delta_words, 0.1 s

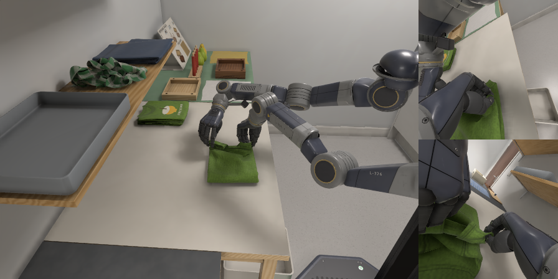R -3 650 898, -15 93 -34, -38 -38 -85, 0, tips 14 53 119, 23 58 126, 3 56 126, -13 49 122, -28 51 109. L 159 648 889, 5 99 -13, 35 -14 -93, 0, tips 18 -46 122, 21 -58 127, 3 -52 124, -13 -49 122, -28 -51 109. Base. Camera 1505, -1 57 82, 100 2 0

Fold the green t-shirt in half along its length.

R left 1 away 1 tipaway 0t506523486i497475489m501487493r500500500l500500500 L right 1 down 1 tipaway 0t503469482i498526489m502508496r500501500l500500500 B500500500
